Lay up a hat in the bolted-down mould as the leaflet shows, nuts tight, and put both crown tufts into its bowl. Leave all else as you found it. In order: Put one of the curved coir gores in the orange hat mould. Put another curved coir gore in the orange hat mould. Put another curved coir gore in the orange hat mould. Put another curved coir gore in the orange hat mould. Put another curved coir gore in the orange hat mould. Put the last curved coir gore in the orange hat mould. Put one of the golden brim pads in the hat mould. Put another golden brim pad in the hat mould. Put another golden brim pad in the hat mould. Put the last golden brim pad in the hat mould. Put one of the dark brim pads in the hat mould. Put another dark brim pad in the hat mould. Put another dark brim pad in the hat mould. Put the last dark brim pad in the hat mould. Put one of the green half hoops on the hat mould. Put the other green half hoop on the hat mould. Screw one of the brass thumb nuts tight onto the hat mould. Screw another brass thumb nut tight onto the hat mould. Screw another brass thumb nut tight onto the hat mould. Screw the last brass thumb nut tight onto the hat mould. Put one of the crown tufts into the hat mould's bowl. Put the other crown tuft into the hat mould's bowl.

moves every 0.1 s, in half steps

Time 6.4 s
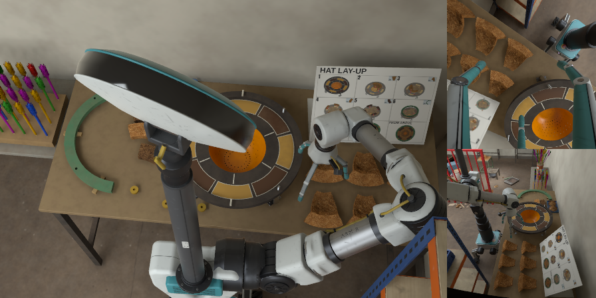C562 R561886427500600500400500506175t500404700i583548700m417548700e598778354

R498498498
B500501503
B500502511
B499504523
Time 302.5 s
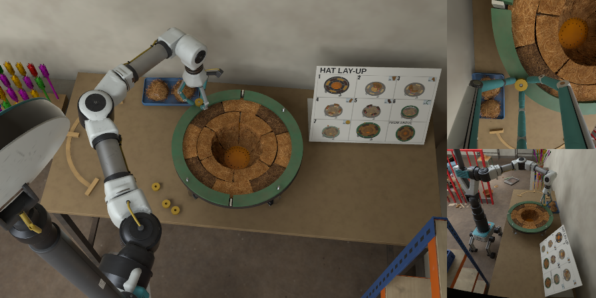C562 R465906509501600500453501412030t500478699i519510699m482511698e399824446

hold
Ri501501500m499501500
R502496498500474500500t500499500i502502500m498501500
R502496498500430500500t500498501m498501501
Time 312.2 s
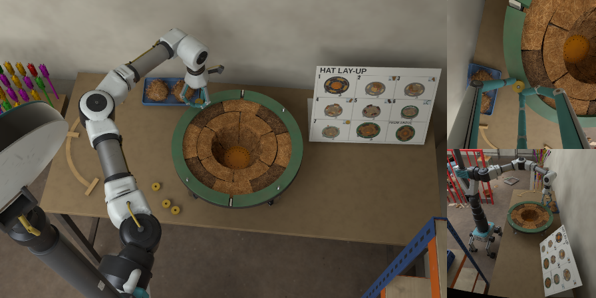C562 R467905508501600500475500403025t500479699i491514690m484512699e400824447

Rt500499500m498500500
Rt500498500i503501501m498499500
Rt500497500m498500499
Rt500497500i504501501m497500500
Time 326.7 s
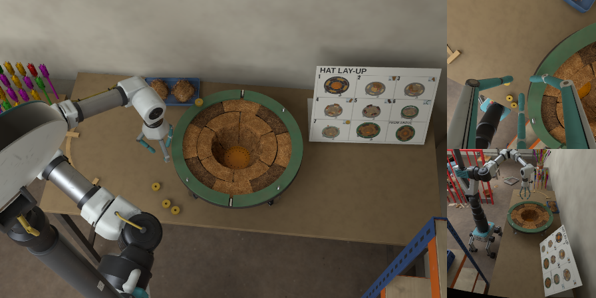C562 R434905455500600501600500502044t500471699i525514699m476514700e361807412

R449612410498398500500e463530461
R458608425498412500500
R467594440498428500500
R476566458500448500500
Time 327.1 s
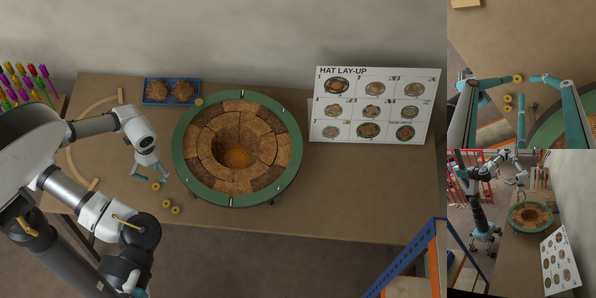C562 R427923443500600500587500550044t500471699i525514699m476514700e355813405

R486544471500466500500
R493520485
R497508492
hold
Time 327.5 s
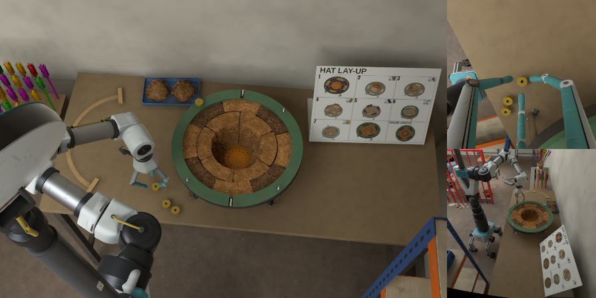C562 R426927440500600500581500559044t500471699i525514699m476514700e353815404

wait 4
R502498500
hold
hold
hold
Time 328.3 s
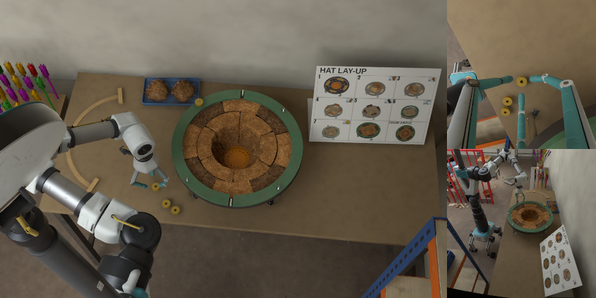C562 R426927441500600500581500559044t500471699i525514699m476514700e353816404

R506514496500498500500
R511530493
R511540493
R506540496500498502500
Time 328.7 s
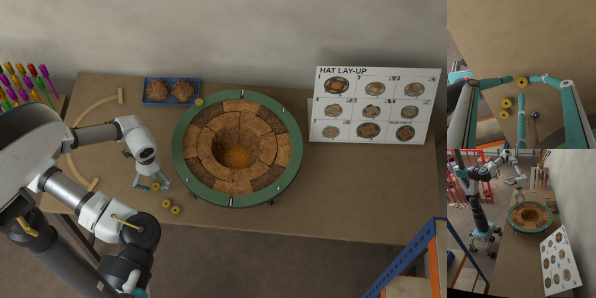C562 R427932440500600500580500559044t500471699i525514699m476514700e354818406

R502534496
R500528498
R500518498
R502508498
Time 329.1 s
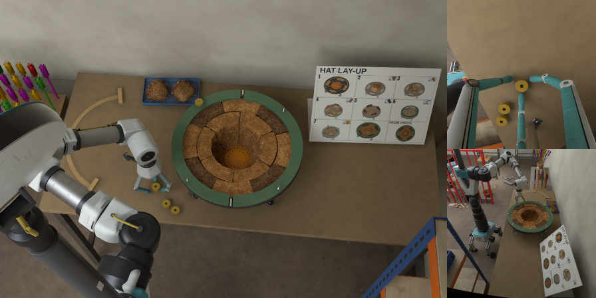C562 R427937440499600500580501560044t500471699i525514699m476514700e355822408

hold
Rt500502500i498499500m502498500
Rt500508500i493496500m507496500
Rt500511500i490494500m510494500
Rt500511500i490495500m509495500
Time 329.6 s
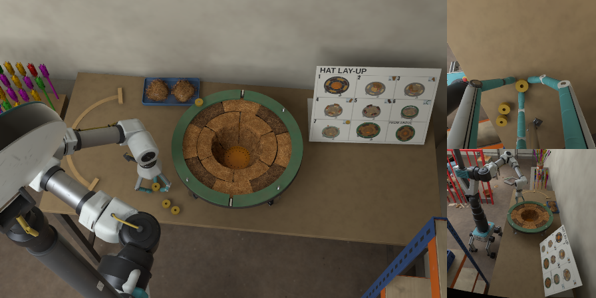C562 R427937440499600500580501560029t500479699i518510699m482511700e355822409

Rt500503499i496498498m505497498
Rt500504498i491495496m509495496
Rt500508496i487492494m514492494
Ri487493496m513494496
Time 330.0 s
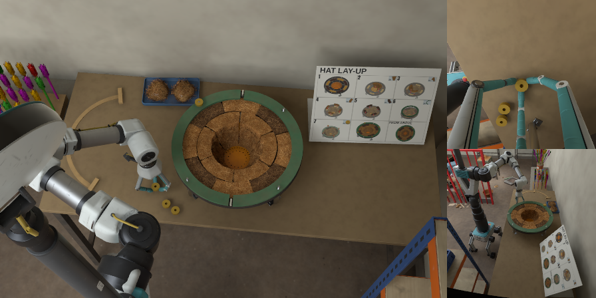C562 R427937440499600500580501560024t500482698i517509699m484509699e355822409

Ri487494496m512494496
Rt500507498
hold
hold
R502476498
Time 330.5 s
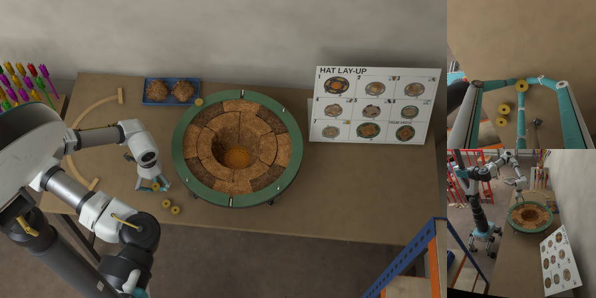C562 R427937440499600500580501560024t500482698i517509699m484509699e355822409

R502454498502496500500
R506436498502478500500
R510430495502458500500e499462486
R516428495500432500500e508462495
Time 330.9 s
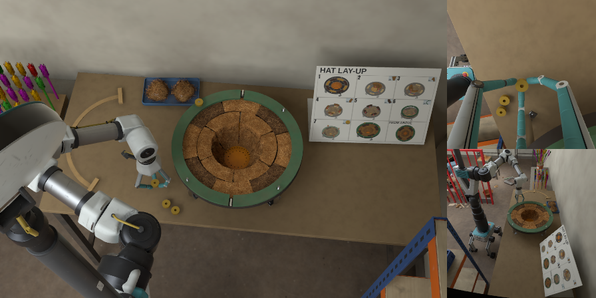C562 R428929440500600501573500568024t500482698i517509699m484509699e354817406

R522426494500410500500e510458495
R526424494500396498500e514456499
R527424492500388498500
R529424492500384498500
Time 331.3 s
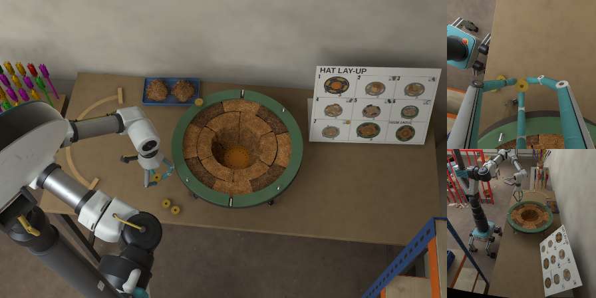C562 R431916439500600500525500597024t500482698i517509699m484509699e356809405

R533426491500384500500
R541432491500384500500
R547438488500384500500e542440519
R553446488500382498500e548438520
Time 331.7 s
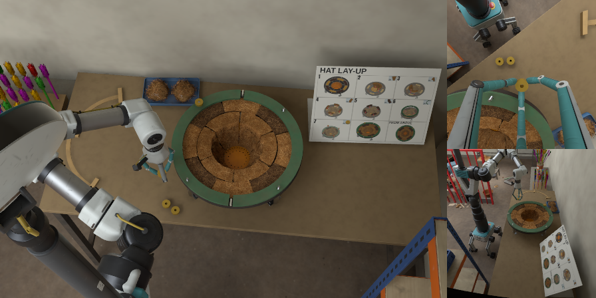C562 R438905438500600500458499591024t500482698i517509699m484509699e361799406

R559454485500382498500e558436525
R567462485500384498500e565436531
R571468484500388498500
R567474485500400498500
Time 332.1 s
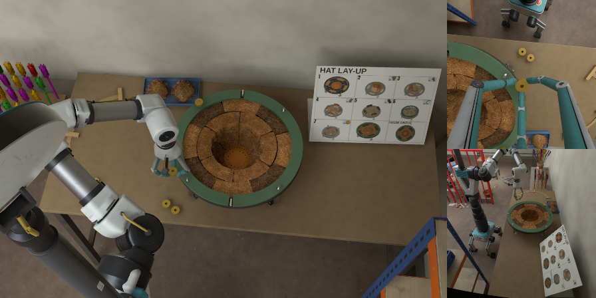C562 R448898436500600500410500544024t500482698i517509699m484509699e371787411

R557478485500416498500
R539484489500440500500
R526490494500462500500
R514494495500480498500
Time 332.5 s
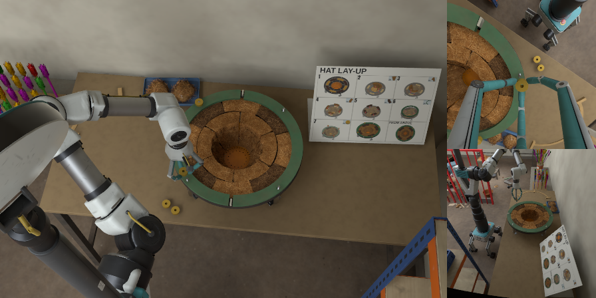C562 R456895435500600500400500505024t500482698i517509699m484509699e380779414

hold
Ri487493495m512495496
hold
hold
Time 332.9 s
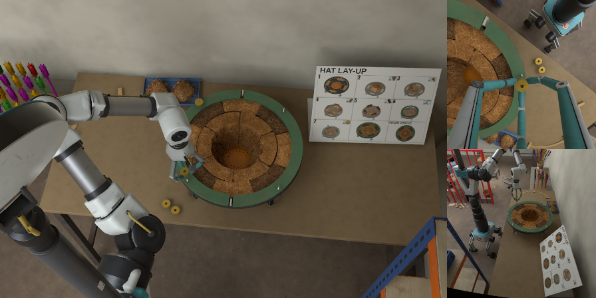C562 R457895435501600500400501501024t500482698i517509699m484509699e380779413

R504510496
R505522494500500502500
R507530491
R507530491
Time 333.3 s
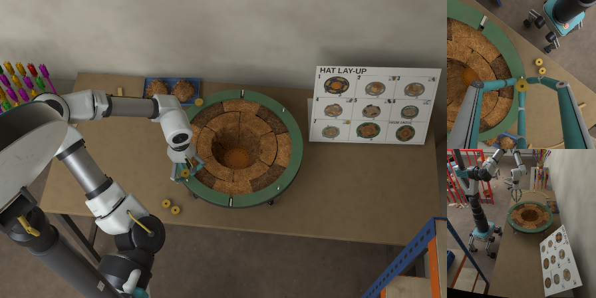C562 R457898434500600500400500501024t500482698i517509699m484509699e382780416

R507524491
R503520494
R502516498
R502514498
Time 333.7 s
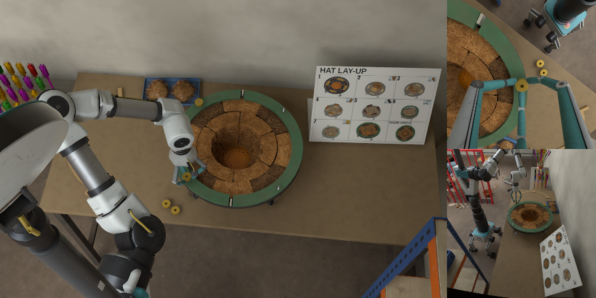C562 R458903433500600500400500501024t500482698i517509699m484509699e384781418

R502514498
R502512498502508500500
R502508498502548500500
R502502496500594502500
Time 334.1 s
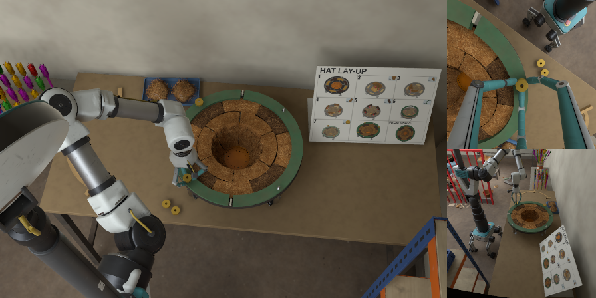C562 R458905434500600500400500509024t500482698i517509699m485509699e385782420

R500500496500630502500
R500498496500642502500i485495495m511493496e475556518
R500498496500646500500
R500498498498648502500
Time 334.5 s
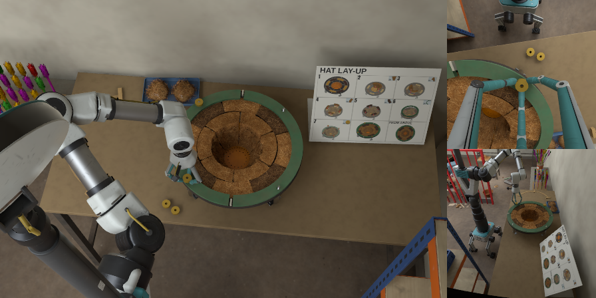C562 R458905433500600501436499577024t500482698i516509698m484509699e380791422

R500498498498648502500
R500498498500648502500e485546513
R500498498500648500500
R500498498500648500500
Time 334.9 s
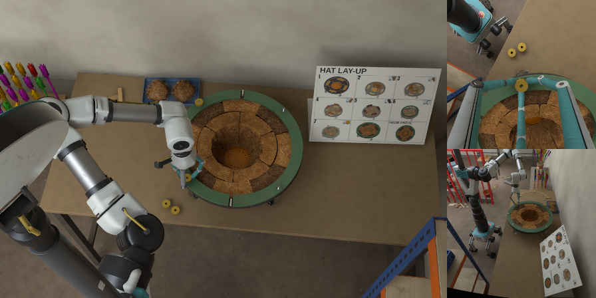C562 R458905433500600500517500598024t500482698i516509698m484509699e376799424

R500498498500648502500
R500498498500648502500
R500498498500648502500
R500498498500648500500i487494496m513495496e495534506
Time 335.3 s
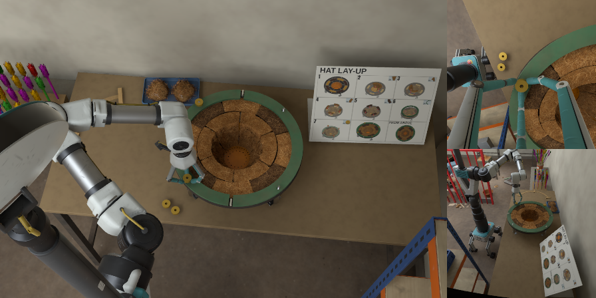C562 R458905433499600500587500550024t500482698i516509698m484509699e373806425

R500498498500648500500
R500498498500648500500
R502498498500648502500
R502498498500648502500
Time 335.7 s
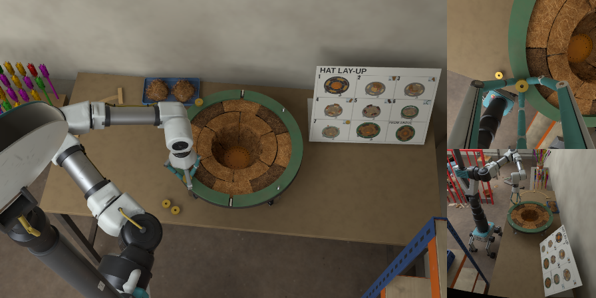C562 R458905433500600500594500466024t500482698i516509699m484510699e371811426

R502498498500648502500
R502498498500648500500
R502498498498648500500
R502498496498648500500
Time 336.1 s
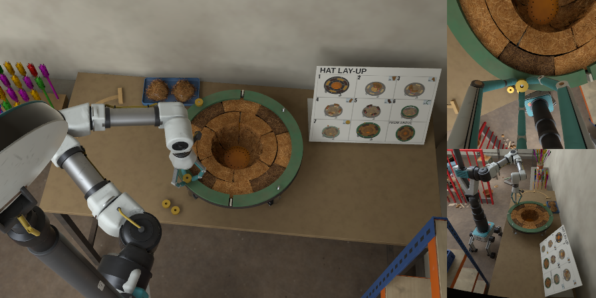C562 R458905433500600500535501406024t500482698i517509699m485510699e370816426

R502498496500648502500
R502498496500648500500t501506499m512493496
R500498496500648500500
R500498496498640500500
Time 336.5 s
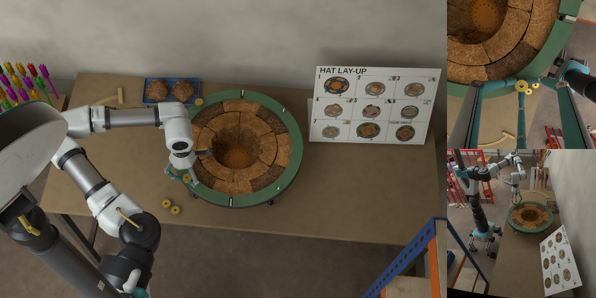C562 R458905433500600500451500413024t500481698i517508699m485509699e370820427

R500498496500600502500
R502498496500554502500
R502498496
hold
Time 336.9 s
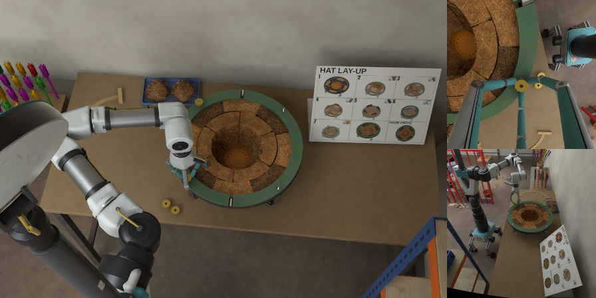C562 R458905433499600501418500443024t500481699i516508699m485508699e370822427

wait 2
Rt500504499i493498498m506497498
Rt500499500i500500501m501500500
Ri501500500m499501500
Rt500499500i501501500m499501500
Rt500498500i502501500m498501500
Rt500497500i502502500m498501500
Rt500497500i502502500m498501500
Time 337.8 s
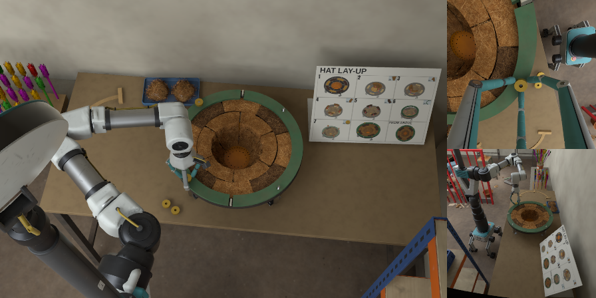C562 R458905433499600500418500443031t500477699i520510699m481510699e370822427

Ri502502500m497502500
Ri502502500
Rm498502500
R502498498500474500500e504494502
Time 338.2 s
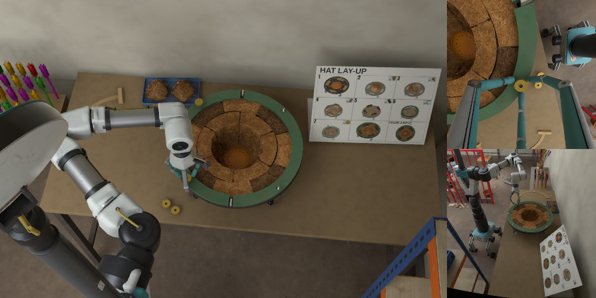C562 R458905433499600500418500442036t500475699i522512699m479512699e370822427

R502498498500430500500
R502498498502388500500t500499500i500501500
R502498498502366500500
R500498498502358500500
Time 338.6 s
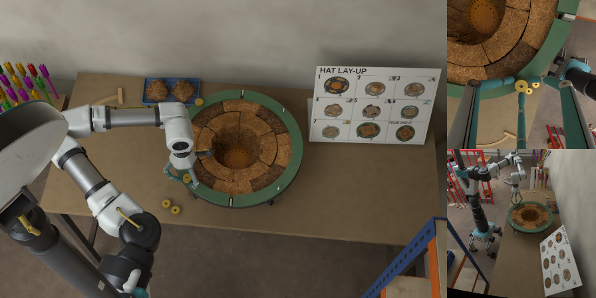C562 R458906433499600500468500405037t500475699i522513699m478513699e370819427

R500498498502356498500
R500498498502356498500e504478498
R502498496502356500500
R502496496500356500500
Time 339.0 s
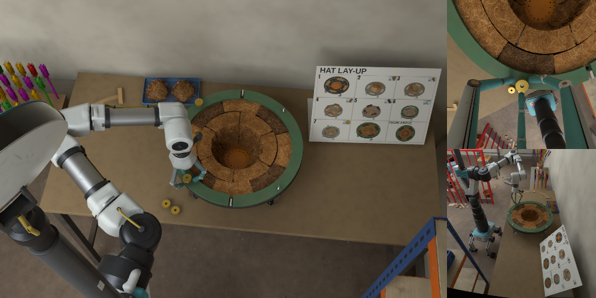C562 R458906433499600501550501413038t500475699i522513699m478513699e371815426

R502496496500356500500
R502498498500354498500
R500498498502354500500
R502498498502356500500
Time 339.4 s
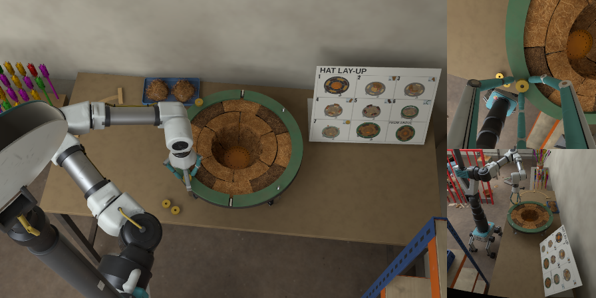C562 R458906433500600500598500481038t500475699i522513699m478513699e371811426

R502498498502356500500e514468499
R502498498502356500500
R502498498500356500500
R502496496500356500500
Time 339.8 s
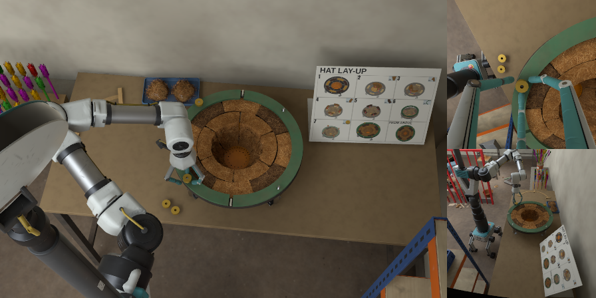C562 R458906433499600500579500561038t500475699i522513699m478513699e373805425

R502496498502356498500
R502498498502354500500
R502498498502354500500e518462497
R502498498500356500500
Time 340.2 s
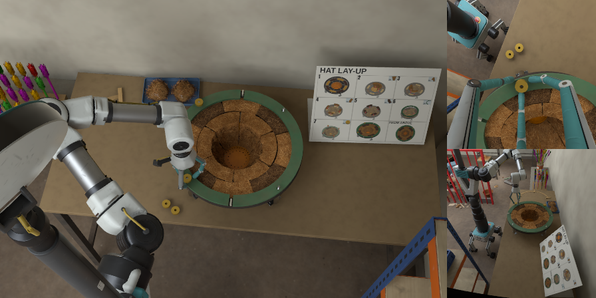C562 R458906433499600500506500600038t500475699i522513699m478513699e376799424

R502498498502356498500
R500496496502356498500e521458490
R500498496502356498500
R502498496500356500500
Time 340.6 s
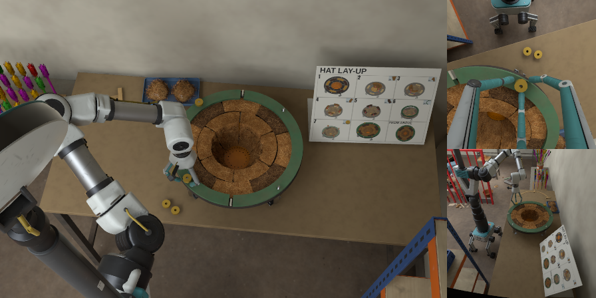C562 R458905433499600501429499571038t500475699i522513699m478513699e379791422

R502498498500356498500
R502498498500380500500t500504500i496497500m504498500
R502496498500422500500t500510500i491495500m509495500
Rt500502500i500499500m501500500
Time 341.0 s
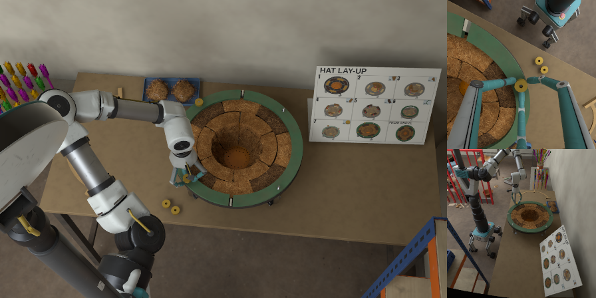C562 R458905433499600500401499515026t500480699i516509699m483510700e384785421

R500498498500488500500t500503499i495497498m505497498
Rt500507497i490494496m512493495
Rt500512497i485492495m516491495
Rt500509498i490495497m511494497
hold
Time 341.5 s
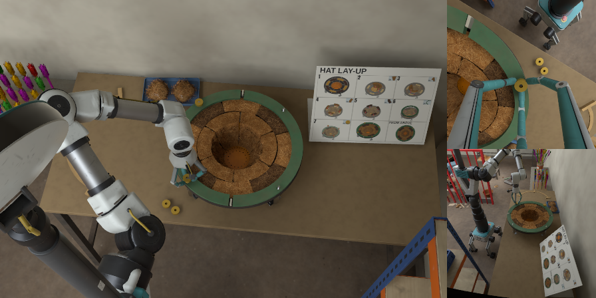C562 R458905433499600500401499512024t500481699i515509698m484509699e384784421

R502498496502508500500i490494497
R502498496500550500500m510493497
R502498496500596500500e481534512
R502498496498632500500
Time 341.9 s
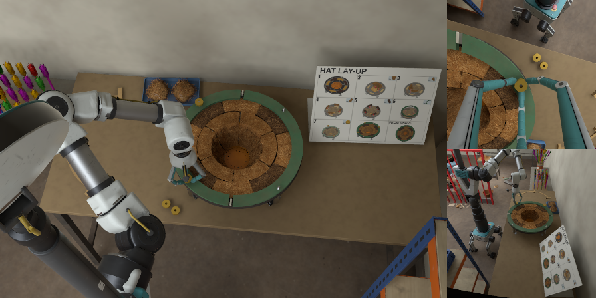C562 R458905433500600500410500544024t500481699i515509698m484510699e382787421

R502498496500644500500t500510497i489493496m513492495
R502498496500648500500t500511497i487492496m515491495
R500498496500650502500t500512497i485491495m517489494
R500498496500650502500m516489494
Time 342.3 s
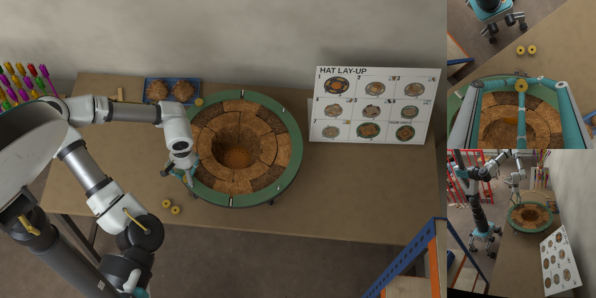C562 R458905433500600501476499597023t500482699i515509699m484510699e377795423

R500498496500652502500t500512496i485490494
R500498496498652502500e489542513
R500498496500650502500
R500498496500650502500
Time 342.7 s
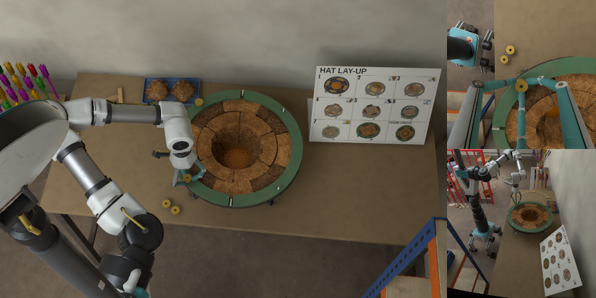C562 R458906433500600500560500580023t500482698i515509699m484510699e374802424

R500498496500650502500
R500498496498650502500
R500498498500650502500
R500496498500650502500
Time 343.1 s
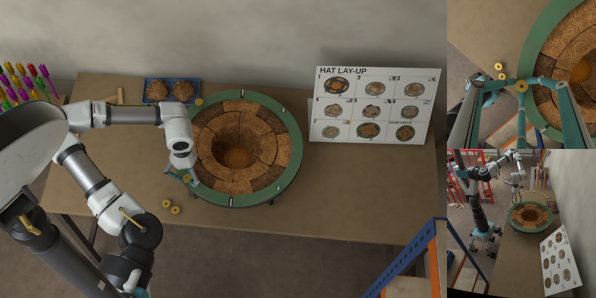C562 R458906433500600500600500504023t500482698i516509699m484510699e372809426

R500496498500652500500
R500498498498652502500t500506498i489493496m510492496
R500498498498650502500t500507498i487493495m512491495e495526506
R500498498500650502500t500506498i488494496m510492496
